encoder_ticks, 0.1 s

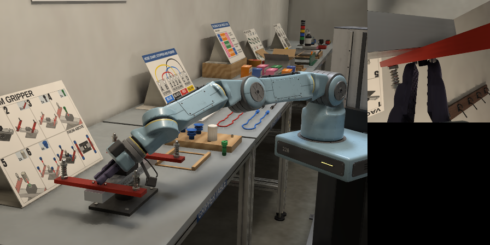R joints -4 81 18 23 -62 36 35, 935 63 85, 78 -15 -61, 19 98 0, 13. Torso joints 505. Base. Camera 1389 1081 511, -55 -80 -25, -83 56 1
2002,2971,2254,2310,1339,2461,2450,13,505,0,0,2048

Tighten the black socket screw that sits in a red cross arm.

2000,2979,2258,2290,1342,2470,2434,24,505,0,0,2048
